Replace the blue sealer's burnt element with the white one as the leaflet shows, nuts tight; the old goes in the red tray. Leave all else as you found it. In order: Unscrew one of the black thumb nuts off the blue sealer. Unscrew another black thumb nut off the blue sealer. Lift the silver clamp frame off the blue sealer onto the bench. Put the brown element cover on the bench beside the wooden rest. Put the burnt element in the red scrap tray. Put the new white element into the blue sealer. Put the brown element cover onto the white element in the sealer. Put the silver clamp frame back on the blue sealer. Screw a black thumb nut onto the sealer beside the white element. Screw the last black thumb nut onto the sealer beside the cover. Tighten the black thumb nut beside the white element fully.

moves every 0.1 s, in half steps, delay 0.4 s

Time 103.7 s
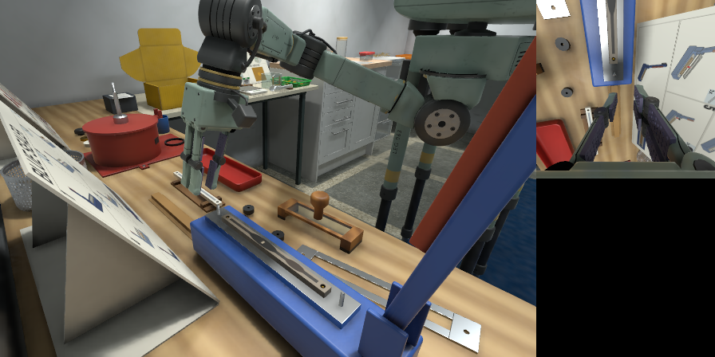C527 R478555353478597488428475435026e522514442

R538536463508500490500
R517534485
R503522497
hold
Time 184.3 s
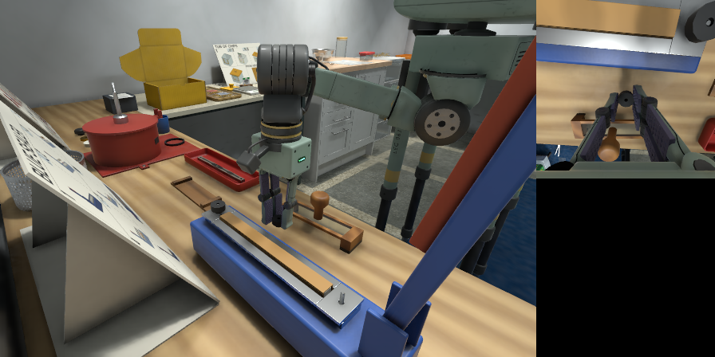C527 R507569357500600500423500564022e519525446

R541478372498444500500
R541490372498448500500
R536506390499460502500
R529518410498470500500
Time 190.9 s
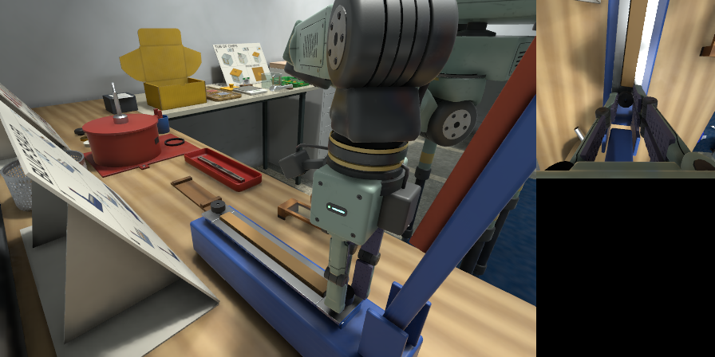C527 R521564308500600500579500561022e524512398

R500500500500384500500
R500500500500380500500
R502500500500378500500
R500500500500380500500
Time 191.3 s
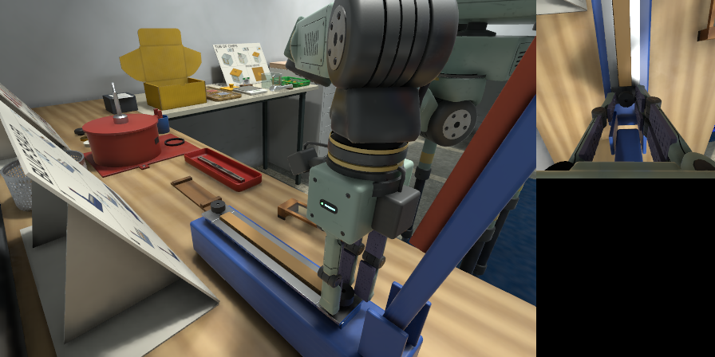C527 R521564308500600500563500578030e523513398

R500500500500380500500
R500500500500378500500
R500500500500380500500
R500500500500380500500e494526493
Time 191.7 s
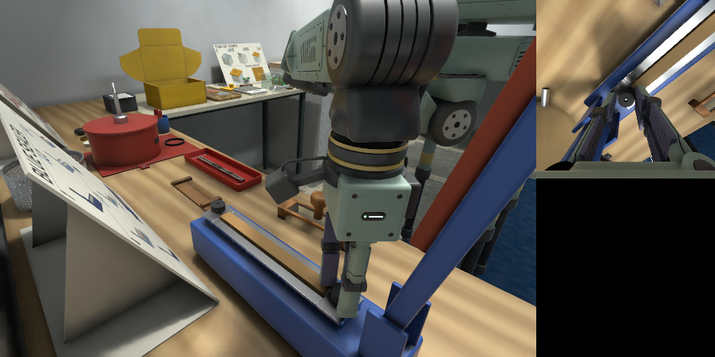C527 R521564308500600500480500598030e521518397

R500500502500380502500
R500502500500386500500e498510499
R500500500500428500500
R500500500500472500500
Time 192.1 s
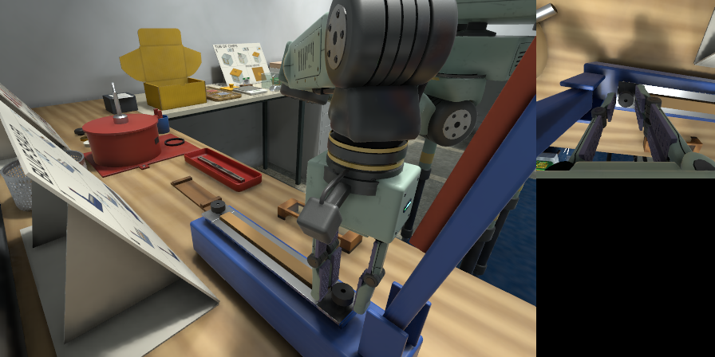C527 R521564308500600500411500546030e520523396

hold
hold
R500500500500504500488
R500500500500512500500
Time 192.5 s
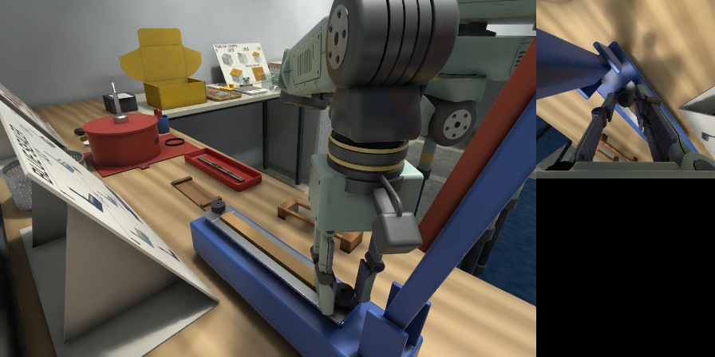C527 R522564308500600500400500493030e520524396

R500500500500552500500
R500500500500594500500
R498500500500614500500
R498500500500618500500
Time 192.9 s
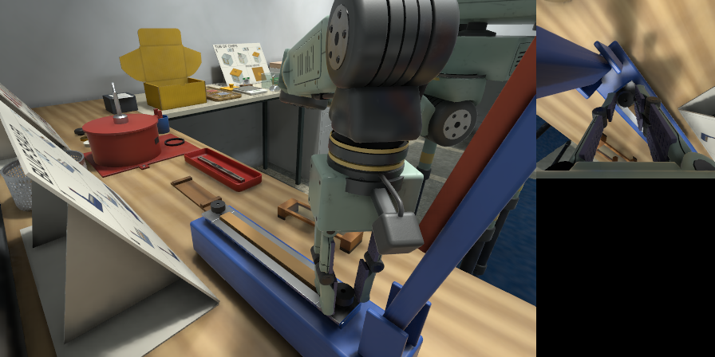C527 R522564308500600500400500496024e520524396

R498500500500622500500
R498500500500620500500
R498500500500620500500
R498500500500618500500
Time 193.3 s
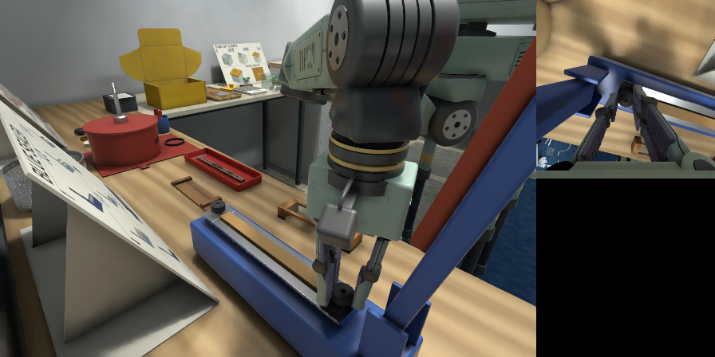C527 R522564308500600500426500567022e521520397

R498500500500620500500
R498500500502622500500e504490501
R498500500502618500500e501498498
R498500500500610500500
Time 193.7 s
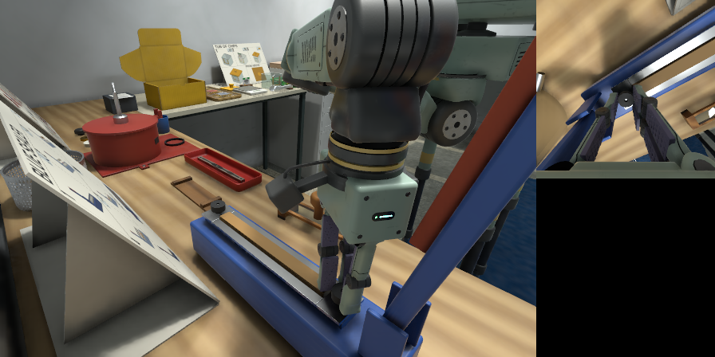C527 R522564308500600500504500600022e522515398

R500500500500572502500
R500500500500522500510
R500500500500458500508
R500500500500406500500
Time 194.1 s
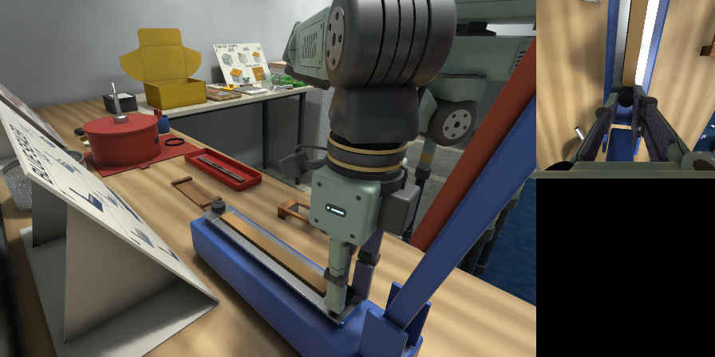C527 R521564308500600500579500562022e523513398

R502500500500382500500e488530495
R500500500500380500500
R500500500500378500500
R502500500500378500500
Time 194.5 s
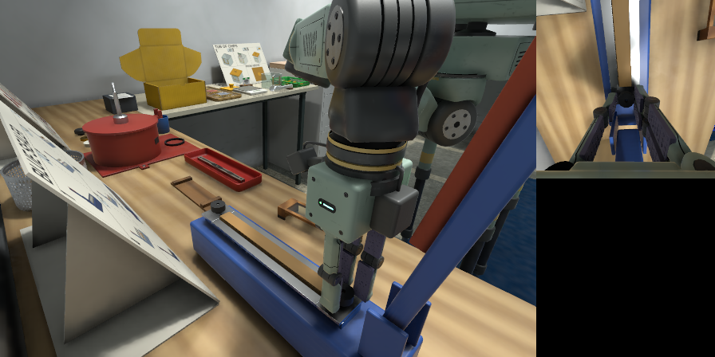C527 R521564308500600500563500577030e523514398

R502500500500378500500
R500500500500380502500
R500500500500380500500
R500500502500380500500
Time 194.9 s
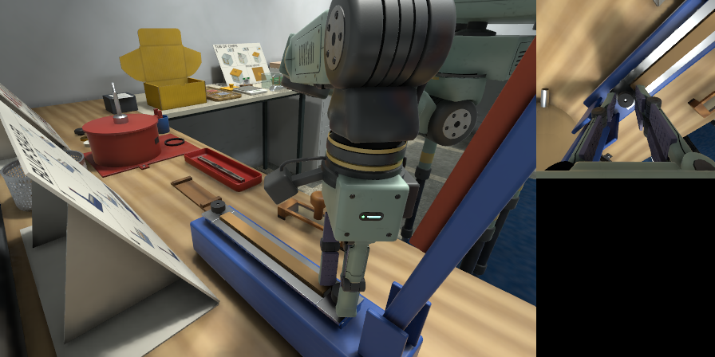C527 R522564308500600500479500598030e521519397

R500500500500380500500
R500500500500388500488e501496504
R500500500500430500500
R499500502500484500500
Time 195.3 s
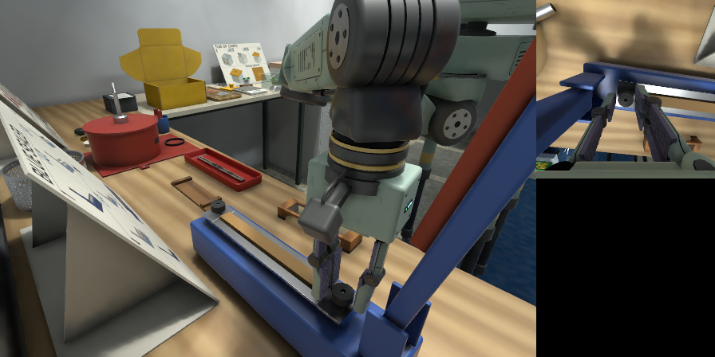C527 R522564308500600500411500546030e520523396

R500500500500548500500
R500500500500596500500
R500500500500614500500
R498500500500618500500
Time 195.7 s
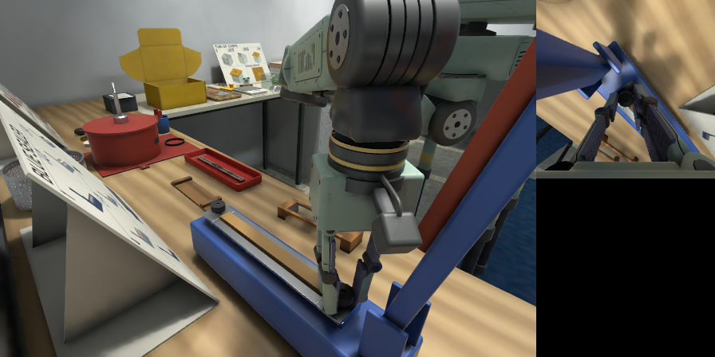C527 R522564308500600500400500496023e520523396

R498500500500620500500
R498500500500620500500
R498500500500622500500
R498500500500620500500
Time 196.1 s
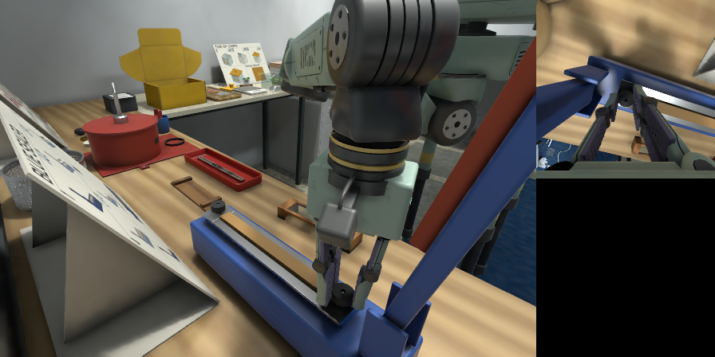C527 R522564308500600500426500567022e521519397

R498500500500620500500e504492499
R498500500500622500500e500500498
R498500500500620500500
R498500500500610500500
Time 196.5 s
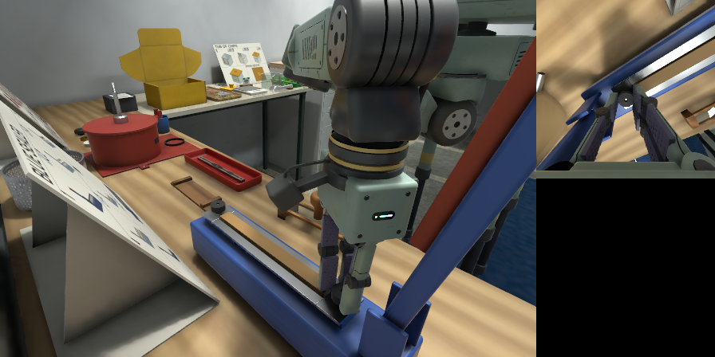C527 R522564308500600500504500600022e523514398

R500500500502572500500
R500500500502522500510
R500500500500456500508
R500500500500406500500
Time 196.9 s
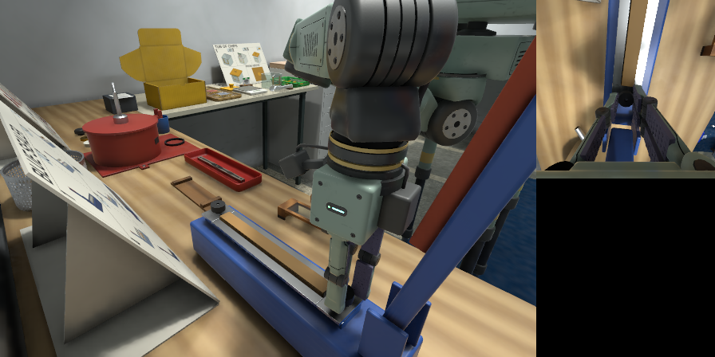C527 R521564308500600500579500561022e524511398

R500500500500384500500
R500500500500378500500
R500500500500378500500
R502500500500380500500
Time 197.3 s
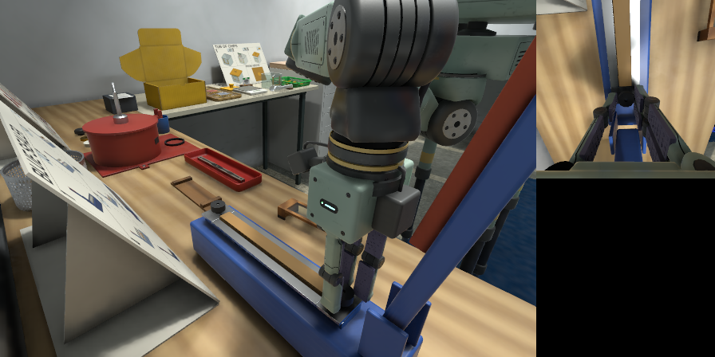C527 R521564308500600500564500577030e523513398

R502500500500380500500
R500502500500380500500
R500500500500378500500e494526491
R500500500500378500500
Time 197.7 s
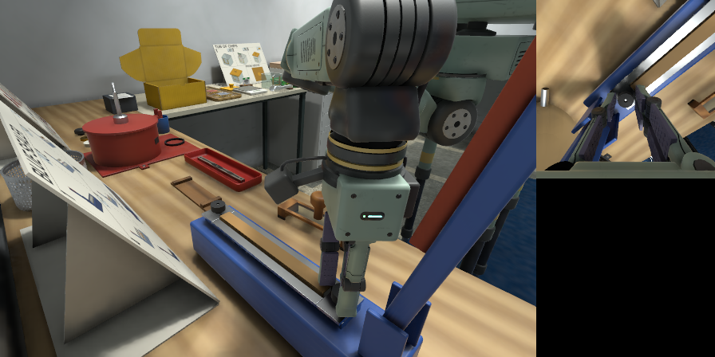C527 R521564308500600500479500598030e521518397

R500500502500380500500
R500500502500388500500
R500500500500428500500
R500500500500472500500
